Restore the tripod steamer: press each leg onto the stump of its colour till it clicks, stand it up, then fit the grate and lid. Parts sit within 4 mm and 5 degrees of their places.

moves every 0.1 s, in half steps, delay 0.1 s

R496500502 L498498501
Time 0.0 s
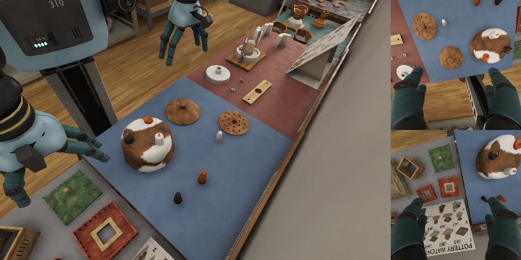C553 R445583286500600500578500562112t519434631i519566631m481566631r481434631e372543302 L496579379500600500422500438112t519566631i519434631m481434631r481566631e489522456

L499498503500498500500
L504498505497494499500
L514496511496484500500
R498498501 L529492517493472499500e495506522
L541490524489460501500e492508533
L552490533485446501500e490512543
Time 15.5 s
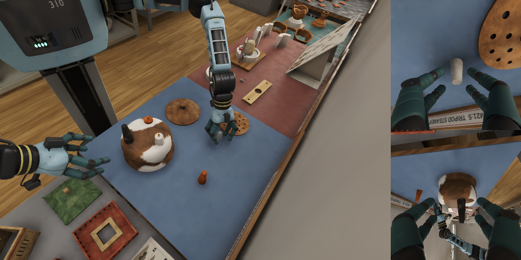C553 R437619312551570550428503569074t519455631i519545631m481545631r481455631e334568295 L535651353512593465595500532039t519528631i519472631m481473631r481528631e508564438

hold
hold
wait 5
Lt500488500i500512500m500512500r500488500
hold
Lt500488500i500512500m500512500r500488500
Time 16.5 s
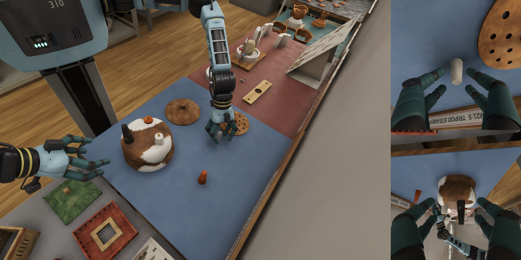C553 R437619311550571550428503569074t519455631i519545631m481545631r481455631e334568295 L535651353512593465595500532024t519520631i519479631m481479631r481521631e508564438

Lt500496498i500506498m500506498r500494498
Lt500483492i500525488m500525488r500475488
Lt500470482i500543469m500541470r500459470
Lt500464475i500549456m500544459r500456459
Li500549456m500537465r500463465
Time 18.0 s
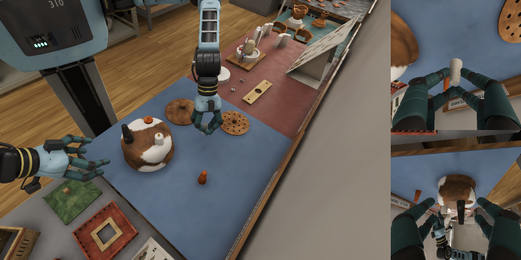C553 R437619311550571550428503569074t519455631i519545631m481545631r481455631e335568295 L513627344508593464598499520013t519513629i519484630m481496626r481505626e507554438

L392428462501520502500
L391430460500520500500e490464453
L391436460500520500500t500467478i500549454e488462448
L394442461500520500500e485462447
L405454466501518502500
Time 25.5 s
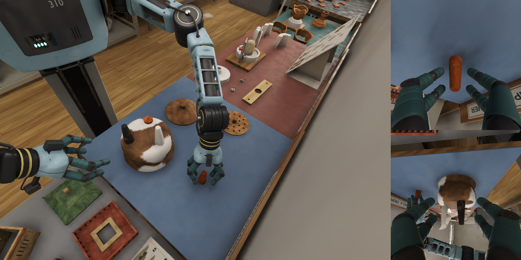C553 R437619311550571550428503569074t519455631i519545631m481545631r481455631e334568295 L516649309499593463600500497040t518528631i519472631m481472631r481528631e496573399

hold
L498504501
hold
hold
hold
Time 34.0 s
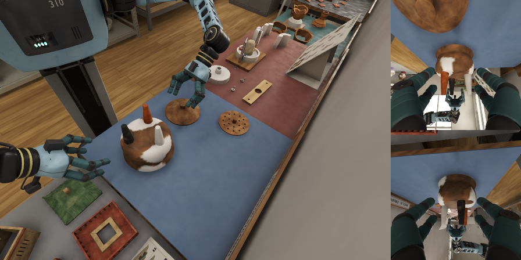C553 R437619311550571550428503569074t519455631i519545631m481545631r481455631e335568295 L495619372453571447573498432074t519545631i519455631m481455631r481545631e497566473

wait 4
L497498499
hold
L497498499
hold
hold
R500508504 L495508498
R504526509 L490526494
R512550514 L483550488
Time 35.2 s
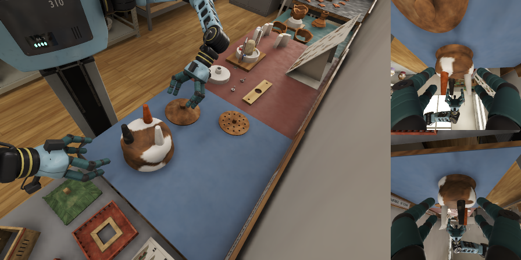C553 R437620312550571550428503569074t519455631i519545631m481545631r481455631e335569295 L495620372453571447573497432074t519545631i519455631m481455631r481545631e498566472

R516572519 L479574484
R520588523 L474588479497502499500
R524594531 L470594475
R528590533 L466588472
R531576536 L464576468
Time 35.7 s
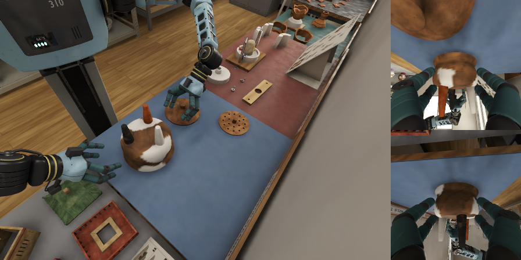C553 R442637316550571550427502569074t519455631i519545631m481545631r481455631e342576295 L490637367452570447572497431074t519545631i519455631m481455631r481545631e502568464

R531556536 L464556467
R531536536 L464536468
R528520533 L465518470
R526508530 L469508473
R522502527 L472502476
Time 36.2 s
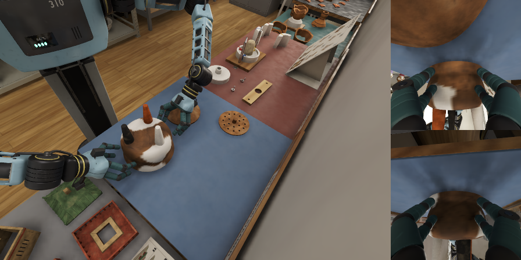C553 R448647323550571550428503569074t519455631i519545631m481545631r481455631e349581296 L484647361453570447572497431074t519545631i519455631m481455631r481545631e504571457

R521498525 L473498477
Rm500496501 Lm500504501r500496501
R512496521m500493502r500505502 L481496485m500506501
R509496518m500491503r500506502 L483496488m500508502r500492502
Rm500489503r500507502 Lm500509502r500491502
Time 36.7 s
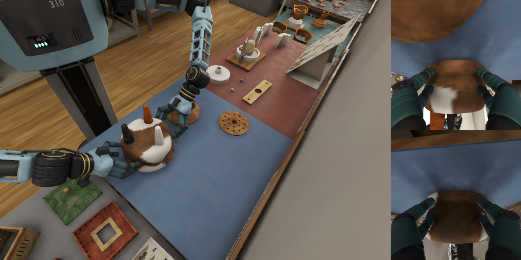C553 R450647324550571550428503569074t519455631i519545631m481551630r481450630e350581296 L483647359453570447573497431074t519545631i519455631m481449630r481551630e504571455

Rm500488503r500509502 Lm500510502r500489502
Rm500488502r500510502 Lm500511502r500488502
Rm500487502r500511502 Lm500512502r500487502
Rm500486502r500512502 Lm500513502r500486502
Rm500485502r500513502 Lm500514502r500484502
Rm500484501r500514501 Lm500515502r500483502
R511496517m500483501r500516501 L483496488r500482502
R511490517 L483490488m500516502r500481502
R511482517500500500500m500482501r500518501 L483482488m500517502r500480502
R511478517505500502500m500481501 L481478489504502505500m500518502r500479502
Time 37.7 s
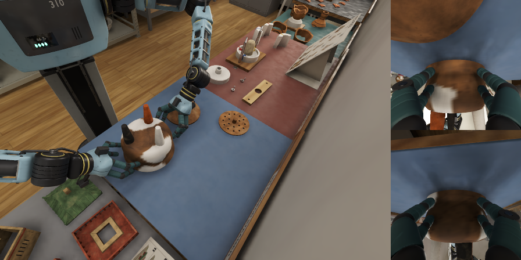C553 R450646324550571550428502569074t519455631i519545631m481550631r481450631e350580296 L483646359453570447573497431074t519545631i519455631m481450631r481550631e504571456

R511476517512500507500m500480501r500519501 L481476489508502512500m500519501r500478501
R511472517520500513500m500479501r500520501 L481472489512500521500m500520501r500477501
R511466517527500518500m500478500r500521500 L483466488516500528500m500521501r500476501
R511460517533502522500m500477500r500522500 L483460488521500534500m500522500r500475500
R510456520538502524500m500477500r500523500 L481458489523500538500m500523500r500474500
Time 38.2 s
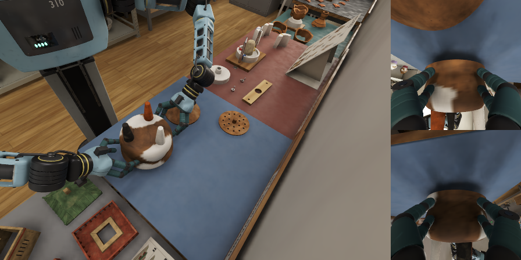C553 R450642325544568558428488568074t519455631i519545631m481549631r481450631e352580296 L483642359444568452573511432074t519545631i519455631m481450631r481550631e505571455

R510456520539502525500m500476500r500524500 L479458490524500540500r500473500
R510460520539504525500m500475500r500525500 L479460490525498541500m500524500
R508464521540504527500r500526499 L479464490527498540500m500525500r500471499
R508468521540504527500m500474500 L479468490527498540500m500525499r500470499
R508470521540504527500m500473499r500527499 L479470490527496540500m500526499
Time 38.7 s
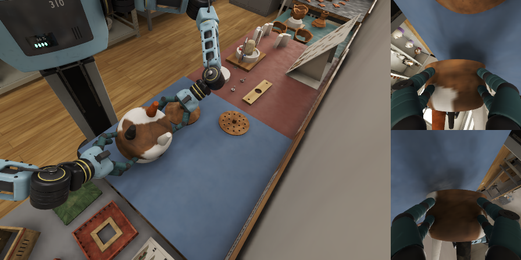C553 R449634325533555577437452561074t519455631i519545631m481549631r481450631e359582297 L482634360425555463564547440074t519545631i519455631m481451631r481550631e506571448

R508470521540506527500m500472499r500528499 L478470491527496540500r500468498
R507472523540506527500m500472499r500529499 L478470491527496540500m500527499r500467498
R506472522538506528500m500472499r500531499 L478470491526496539500r500466497
R506472522538506528500m500471499r500532498 L478470491526494539500m500527499r500465497
R506472522536506529500r500533498 L476472492527494538500m500528498r500464496
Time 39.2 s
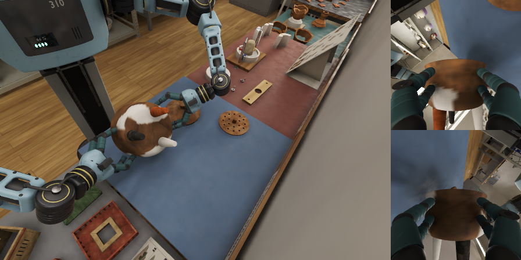C553 R449628326528536589453424545074t519455631i519545631m481548631r481450631e363584299 L481628360413537468549575455074t519545631i519455631m481452631r481551631e507574444

R507472523536508529500m500470499 L478472491527494538500r500463496
R507474523536508529500m500470498r500535497 L478472491527494538500m500529498r500462496
R506474522536508529500m500469499 L478474491527492538500r500461495
R504476522535508530500m500469498r500537496 L478474491529492537500m500530498r500460495
R505476524535508530500m500468498 L478474491529492537500r500459495
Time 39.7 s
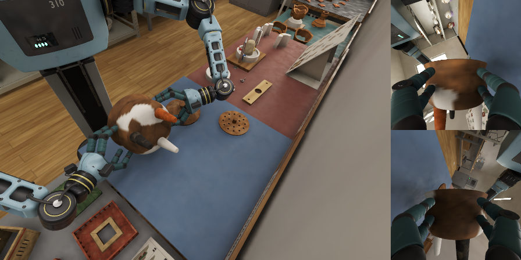C553 R449624327528519594473408527074t519455631i519545631m481548631r481450631e365587300 L480624360408520467529592474074t519545631i519455631m481452631r481551630e506576442

R507476523535508530500r500538496 L478476491531492536500m500531498r500458494
R507478523536506532500m500467498r500539496 L478476491530492534500m500532498r500457494
R507478523534506532500r500540495 L478478491530494534500
R507480523534506532500r500541495 L478478491530494534500m500533498r500456493
R506480522531508532500m500466498r500542494 L477480489532492533500r500455493
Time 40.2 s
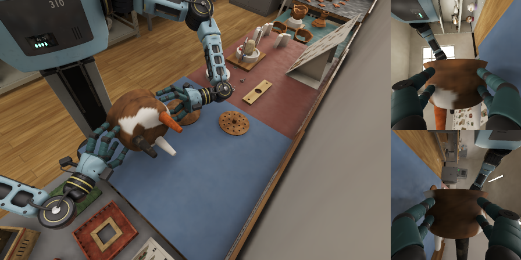C553 R448620327534501594500400501074t519455631i519545631m481547631r481450630e363590301 L480620361408501462501600500074t519545631i519455631m481452631r481550630e506578442

R506482522531508532500r500543494 L477480489532492533500m500534498r500454493
R506482522532506533500m500465498r500544494 L477482489532492533500
R507482523532506533500r500544493 L479482488532494533500m500535497r500454492
R509484522532506533500m500464497r500545493 L479482488532494533500m500536497
R509484522532506533500 L480484487534494532500m500537497
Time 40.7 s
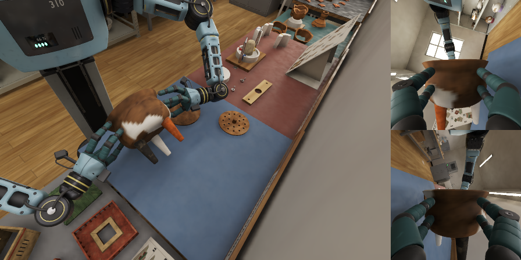C553 R449617328543489590525406477074t519455631i519545631m481548631r481450630e358592301 L479617360412489453476594523074t519545631i519455631m481452631r481549630e505579445

R508486521530506534500m500463497r500546493 L480486487534494532500
R510486520530506534500 L480486487533494531500m500538496
R510488520530504534500 L480486487533494531500
R511488522530504534500m500462496r500546492 L480488487535496530500m500539496
R511490522528504535500 L480490486535496530500m500540496
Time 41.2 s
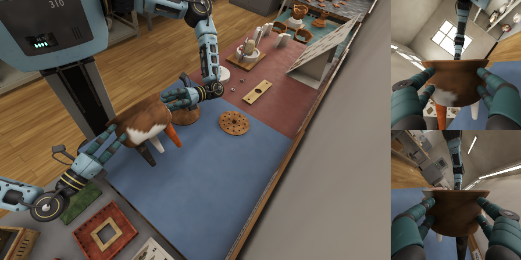C553 R449616328552484584545422457074t519455631i519545631m481547631r481451630e354592300 L479617360419485444456579542074t519545631i519455631m481452631r481549630e505578449

R511490519528504535500m500461496 L481490485535496530500
R511492519528504535500 L481490485536496532500m500541495
R513492518528502535500m500461495 L483492484536498532500
R513492518529502537500m500460495 L481492485535498530500m500542495r500455493
R515494517529502537500 L483494484535498530500
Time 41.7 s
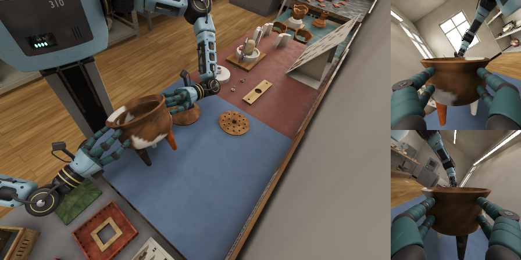C553 R450617327562485577563451440074t519455631i519545631m481548631r481451630e349590299 L480617359426485435437550560074t519545631i519455631m481452631r481548630e504577453

R515494517529502537500m500459495 L482494482536498529500
R515496517528502535500 L482496482536500529500
R515496517528500535500m500458494 L482494482535500530500m500542494
R515496517527500531500 L483496484531500527500
R516494519522500527500 L483496484528500524500m500543494
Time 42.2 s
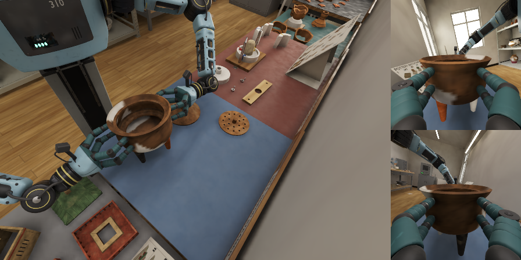C553 R451618326568490573571483432074t519455631i519546631m481547631r481452630e347587298 L481618358430490429428517568074t519545631i519454631m481452631r481548630e504575455

R514494520517500521500i500499500 L483494484520502519500
R513492518513498514500m500457493 L481494485513502514500
R511492519510498506500t500500501 L481492485506502508500
Ri500498500r500544493 Li500502500
Lm500543493
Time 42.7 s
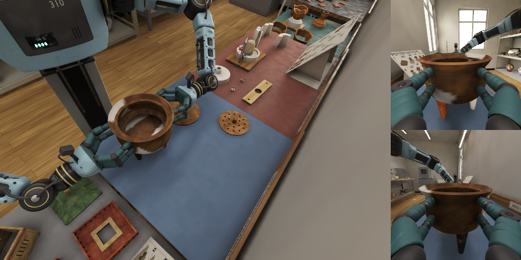C553 R452619326569493572572498431075t519455631i519546631m481547631r481452630e347585297 L481619357432493427427503568075t519545631i519454631m481452631r481547630e504575456

Rm500457492 Lr500457493
Rt499500500 Li500502501
Rt500503500i500492501m500480500r500522500 Lm500543493
R511496522t500506500i500489501m500486501r500516501 L480494486i500503501
R511504522m500489501r500513501 L480502486
R511512522i500490500r500513501 L480510486m500544492
R512514521m500489500 L480512486
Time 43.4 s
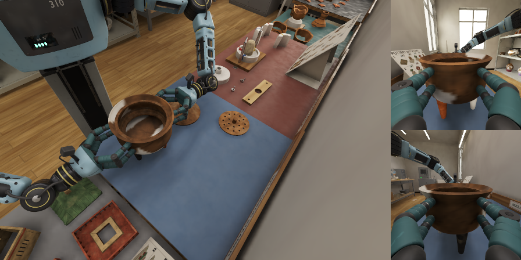C553 R452620326569493572572498430073t519456631i519545631m481548631r481451630e347586297 L481621357431493428427503569075t519545631i519454631m481452631r481547630e504575455

R512512521 L480510486
R512506521 L480504486498502501500i500504501
R511502522t500504500m500490501r500513501 L480500486t500500501
R511498522t500503500i500493501m500492501r500511501 L480496486
Rt500502500i500494501m500493501r500509501
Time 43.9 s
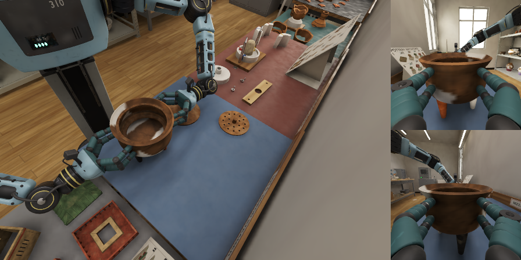C553 R452624326569493572572498431073t518456631i519545630m481548630r481451630e348588298 L481624357431494427427503569075t519545631i519454631m481453631r481547630e504576454

Rt500501500i500495501m500494501r500508502 L480492486i500504501
R512492521i500496501m500495501r500507502 Lt500496500i500509501m500522500r500477500
Rt500501500 Lt500495499i500511500m500514500r500485500
Rt500501500i500497500m500496501 Lm500512501r500487501
Rr500507501 Lt500496500i500510500m500512500r500487501
Rr500508501 L480490487t500497500i500507500m500509500r500490501
R505492515t500501500i500498501r500507501 L486490494t500499500i500502500m500503500r500496500
R499492507t500499500i500500501m500497501r500505501 L494490501t500501500i500499500m500499500r500501500
R489492496i500501501m500498501r500503501 L502490508t500502500i500498500
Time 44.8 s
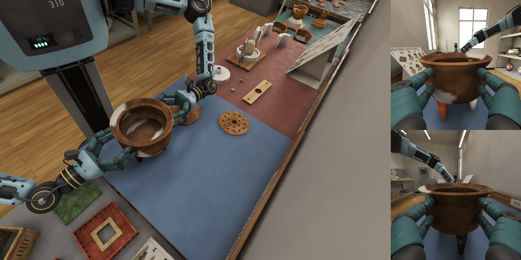C553 R452624326569493572572498431075t518455631i519545630m481549630r481450630e349588298 L481624357431493428427503569074t518544631i519454630m481451630r481549630e504577453

R480490487i500501501r500503502 L513492518m500499501
R470486475i500501501m500497501r500504502 L527490527497500499500
R461482466t500499500r500502501 L541490533498500492500t500501500m500501500r500499500
R448468454m500499500r500501500 L557490534499498476500i500500501m500503500r500498501
R436454447 L570494534499496458500
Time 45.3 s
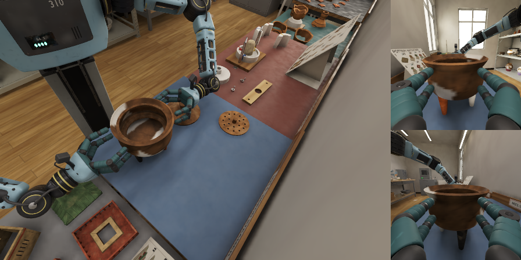C553 R446622322569492572572498431078t518453631i519547631m481547631r481453631e344586297 L486622362431494428428505569078t518546631i519452630m481450631r481550630e504575457

R430442448m500501500 L578498533500494437500r500498501
R432438458m500501500 L582500531500496422500
R445446469 L582502526501502412500
R461458479 L583504524502506410500r500499500
R479474488 L583506519507512410500
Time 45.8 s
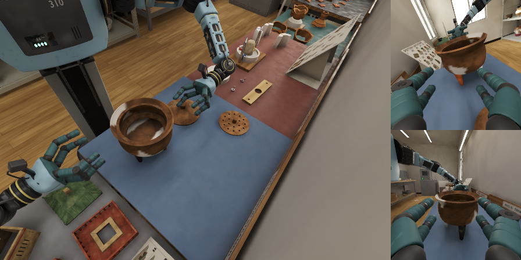C553 R433610312569492572572498431078t518453631i519547632m481547631r481454631e332578297 L503623369438529427438540568078t518547631i519452631m481452631r481548631e501569466

L582508518510516411500
R496494500 L584508517513522413500
L581510516516528414500
L580510514519532417500
L580512514523536420500
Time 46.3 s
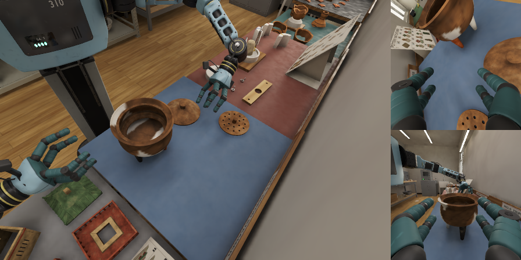C553 R432608311569491572572498431078t518453631i519547632m481547631r481454631e331578297 L520626373457565437479560577078t518547631i519452631m481453631r481547631e501567466

L580512512526540422500
Re502498499 L580514512530542425500e517482458
L579514510536546429500
L577514511539546434500
L571514509541544442500
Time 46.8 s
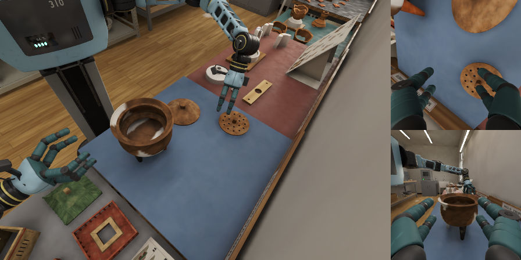C553 R432608311568491572572498431078t518453631i519547632m481547631r481454631e331578297 L540630376491593465539536585078t518547631i519453631m481453631r481547631e504563457

L560514508538540450500
L546510507531532463500
L531508505523522475500
L515504504514512487500
hold
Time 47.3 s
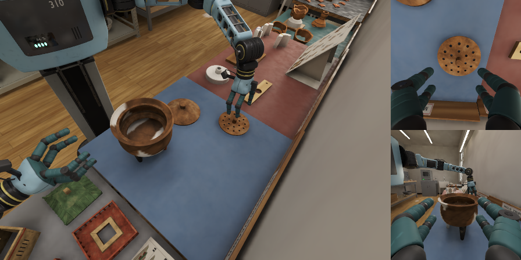C553 R432608311568491572572498431078t518453631i519547632m481547631r481454631e331577297 L553633378513598487565502576078t518547631i519453631m481453631r481547631e506562449

hold
hold
L501522497t500494500i500506500m500507500r500493500
L505546496499500498500t500487500i500512500m500513500r500487500
R498500501 L507568492m500513500
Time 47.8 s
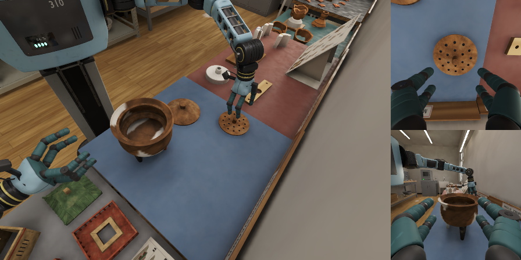C553 R432608311568491572572498431078t518453631i519547632m481547631r481454631e331577297 L553635378515598488566499575073t518544631i519455631m481455631r481545631e507563448

L509578491498500496500t500490500i500512500m500512500r500489500
L509572491i500505500m500505500r500495500
L507562492t500497500i500505500m500504500r500496500
L505544496t500496499i500506499m500506499r500494499
L501528497t500488497i500518496m500519496r500481496
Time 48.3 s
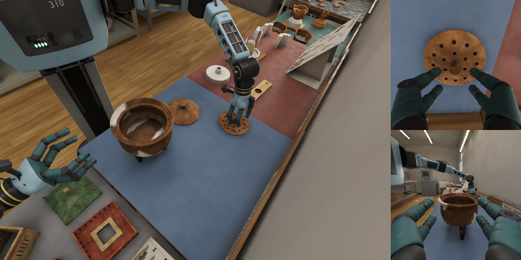C553 R432608311568491572572498431078t518453631i519547632m481547631r481454631e331577297 L556650376516598488566499575049t518532631i519467631m481468631r481533631e507568442

L500514500t500495499i500507499m500507499r500493499
Lt500503501i500497501m500496501r500503501
L498500501
Li500493501
hold
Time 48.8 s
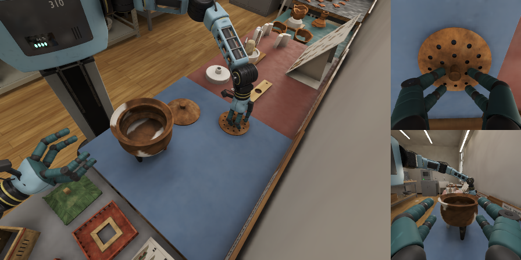C553 R432608311568491572572498431078t518453631i519547632m481547631r481454631e331577297 L556653376516598487566499575042t518530631i519471631m481471631r481529631e507568441

hold
Lt500488500i500512500m500512500r500488500
Li500512500m500512500
Lt500488500i500512500m500512500r500488500
Lt500489500i500512500m500512500r500489500
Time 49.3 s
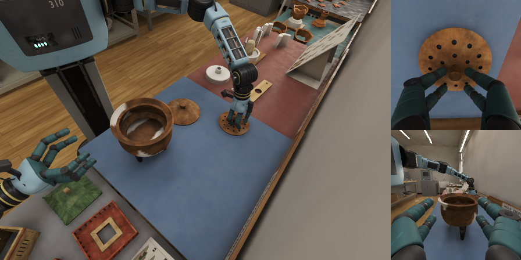C553 R432608311568491572572498431078t518453631i519547632m481547631r481454631e331578297 L556653376516598487566499575024t518520631i519479631m481479631r481520631e507568441

Lt500490497i500515495m500515495r500485495
Lt500477488i500534481m500534481r500466480
Lt500467478i500546462m500544463r500455462
Lt500468478m500536468r500463467
L496486500t500467477i500546458m500537466r500463465
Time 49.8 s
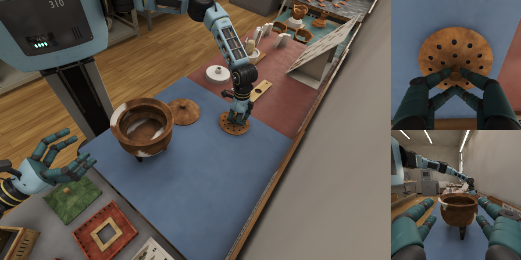C553 R432608311568491572573498431078t518453631i519547632m481547631r481454631e331577297 L556653376516598487566499575009t518512629i519487630m481495626r481504626e507568441

L490468498500502500500t500467476i500547456m500537464r500463464e499482507
L479444494500504500500m500538464
L465420488500506500500
L451400482500510500500
L436386474500514500500
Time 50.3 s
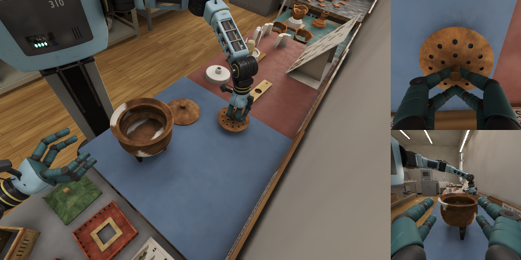C553 R432608311568491572573498431078t518453631i519547632m481547631r481454631e331577297 L553644374516598487568499574009t518512629i519486630m481495626r481504626e507565444

L423382471500516500500
L414384466501518502500
L406390464501520502500
L400394460501520502500e497462490
L393402459501520502500
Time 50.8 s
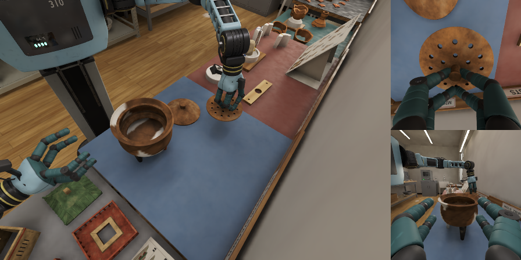C553 R432608311568491572573498431078t518453631i519547632m481547631r481454631e331577297 L534617366514598484577499563009t518511629i519486630m481495626r481504626e506557449

L389408456500520500500
L384418454500520500500
L379428453501520502500
L373438451501520502500
L371450450501520502500
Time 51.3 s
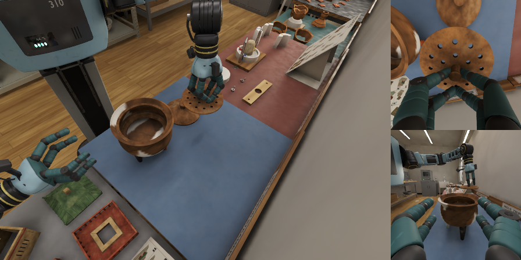C553 R432608311568491572573498431078t518453631i519547632m481547631r481454631e331577297 L509601356512598483586499551009t518511629i519486630m481495626r481504626e506550442

L367464447500520500500t501468478i500547455e490460429
L363480447501520502500
L365496448501520502500
L371510450501518502500
L388522457499516503500
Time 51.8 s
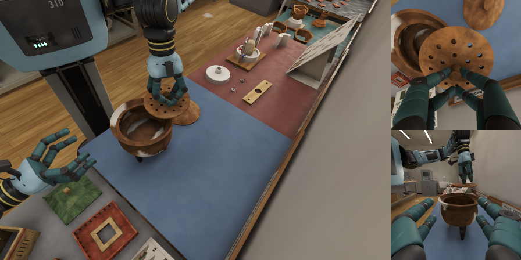C553 R432608311568491572573498431078t518453631i519547632m481547631r481454631e331577297 L484596345510598482592498540009t519512629i519486630m481495626r481504626e504543429

L407526465498514501500
L433526477498512501500
L458518487
L478510495
hold
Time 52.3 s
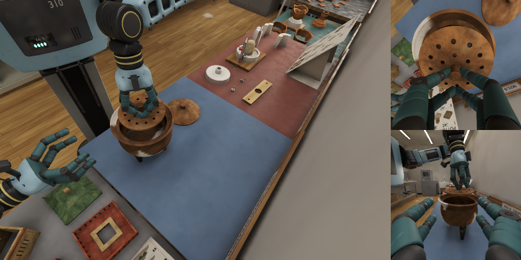C553 R432608311568491572573498431078t518453631i519547632m481547631r481454631e331577297 L468602338508598481595498532009t519512629i519486630m481495626r481504626e501542416

hold
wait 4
L502498504
hold
hold
Lt499468479i501547454
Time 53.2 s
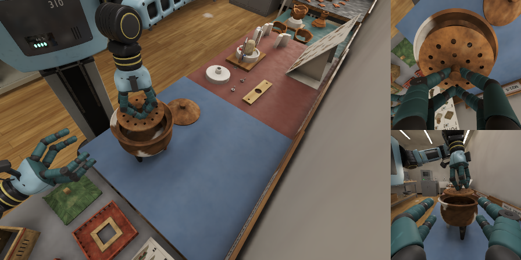C553 R432608311568491572572498431078t518453631i519547632m481547631r481454631e331577297 L468602338508598481595499532009t519512629i519486630m481495626r481504626e501543416

hold
hold
L501518502500500504500
L504540500497500508500
L504562500497500508500
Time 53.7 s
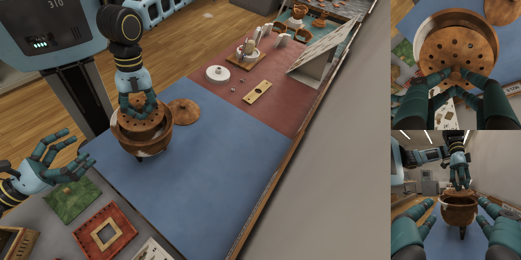C553 R432608311568491572572498431078t518453631i519547632m481547631r481454631e331577297 L468605338506598480595501532009t518512629i519486630m481495626r481504626e501544416

L505572502e508530498
L502572504e507528496
L499566503498500501500e502522490
L497554504
L499540503
